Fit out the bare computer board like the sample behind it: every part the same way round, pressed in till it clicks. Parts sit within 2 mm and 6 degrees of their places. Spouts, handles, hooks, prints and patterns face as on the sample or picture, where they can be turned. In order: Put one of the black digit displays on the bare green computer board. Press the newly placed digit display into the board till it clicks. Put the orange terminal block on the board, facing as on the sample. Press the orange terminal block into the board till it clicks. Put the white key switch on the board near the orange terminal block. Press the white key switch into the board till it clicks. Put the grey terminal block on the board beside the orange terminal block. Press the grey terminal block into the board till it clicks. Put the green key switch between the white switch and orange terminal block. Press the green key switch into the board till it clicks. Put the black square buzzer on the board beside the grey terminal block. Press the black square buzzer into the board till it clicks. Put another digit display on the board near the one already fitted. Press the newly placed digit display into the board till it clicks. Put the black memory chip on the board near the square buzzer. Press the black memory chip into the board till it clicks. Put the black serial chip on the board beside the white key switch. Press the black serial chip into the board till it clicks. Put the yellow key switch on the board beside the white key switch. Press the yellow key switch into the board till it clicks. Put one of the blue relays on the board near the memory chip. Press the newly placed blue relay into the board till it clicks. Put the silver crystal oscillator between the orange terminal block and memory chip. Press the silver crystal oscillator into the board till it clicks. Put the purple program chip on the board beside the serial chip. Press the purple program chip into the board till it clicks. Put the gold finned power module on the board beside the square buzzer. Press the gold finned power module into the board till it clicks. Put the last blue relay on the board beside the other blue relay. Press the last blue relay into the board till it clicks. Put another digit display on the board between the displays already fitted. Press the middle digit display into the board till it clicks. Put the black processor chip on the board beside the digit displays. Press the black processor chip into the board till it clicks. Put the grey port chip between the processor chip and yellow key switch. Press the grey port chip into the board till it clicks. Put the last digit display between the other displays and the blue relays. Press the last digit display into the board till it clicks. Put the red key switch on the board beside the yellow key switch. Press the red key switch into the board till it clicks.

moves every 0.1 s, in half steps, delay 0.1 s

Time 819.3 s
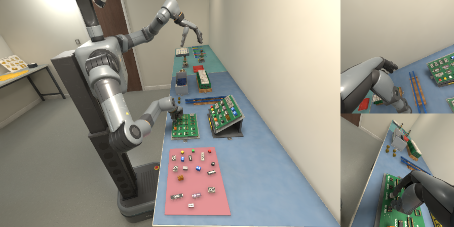C534 R491654457502600503540496591003t517530623i524555622m506544575r487540567e451590350 L526549505500600500403500477096t517513622i529394623m506393625r482393621e451537567

R496532488i501515505
R496520488i501517505
R496506486t500498500i502520505
R500492470i502519504
R505482451i502517503
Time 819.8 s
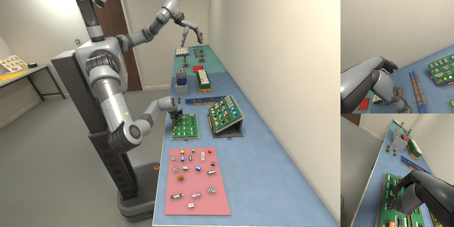C534 R490653454501600502541498591009t517529623i525565626m506544575r487540567e451589349 L526549505500600500403500477096t517513622i529394623m506393625r482393621e451537567

R509478419498502499500i500504500
R511482389500504500500i499492498
R510490374500504500500i499489498
R512496369499504502500
R514500369499504502500
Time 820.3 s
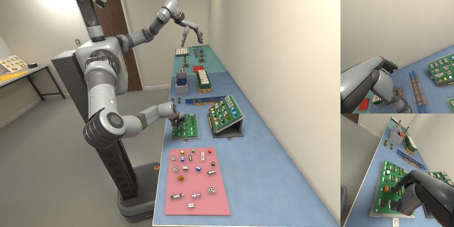C534 R493649427501600501543499590011t517528623i525568625m506544575r487540567e446567334 L526549505500600500403500477096t517513622i529394623m506393625r482393621e451537567

R516500370500504500500
R514502369498504499500
R514502369498504499500i500499500
R514504369500504500500
R515506374500504500500
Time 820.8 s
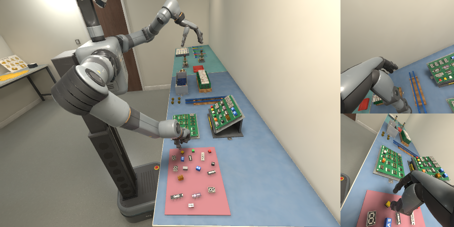C534 R497650391501600500546499589010t517528623i525565625m506544575r487540567e445535330 L527549505500600500403500477096t517513622i529394623m506393625r482393621e451537567

R512514392
R506524415499502502500
R504526446
R503524473500502500500
R501516492
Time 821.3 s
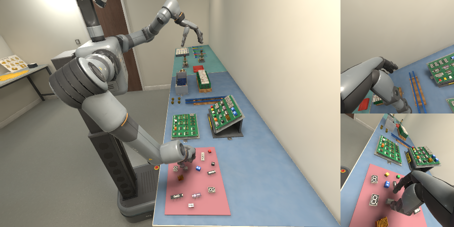C534 R499654368500600501548500588010t517528623i525565625m506544575r487540567e446531331 L527549505500600500403500477096t517513622i529394623m506393625r482393621e451537567

R500506500
hold
hold
R500506500
R500512500
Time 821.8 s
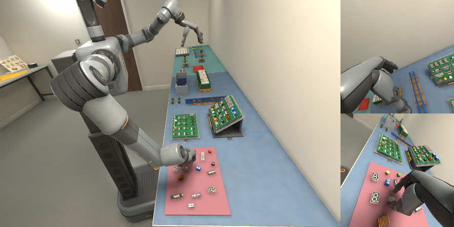C534 R499656367500600501549500587010t517528623i525565625m506544575r487540567e446533331 L527549505500600500403500477096t517513622i529394623m506393625r482393621e451537567

R500518500
R499522502t500501501i500496500
R499518502t500503501i499494500e506514500
R502512501t500504500i499493499
R502506501t500506500i499493500
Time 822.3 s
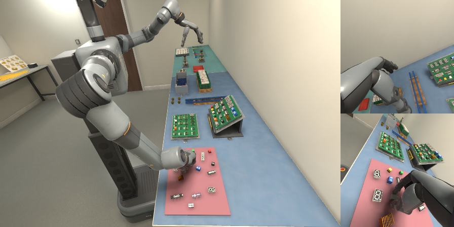C534 R499661367500600501548500587006t517530624i525561625m506544575r487540567e447537330 L527549505500600500403500477096t517513622i529394623m506393625r482393621e451537567

Rt500506500i499494500
Rt500501499i500499499
Rt501505498i500495497m500500499r500500499
Rt501509497i499491496m500500497r500500497
Rt501511497i499490496
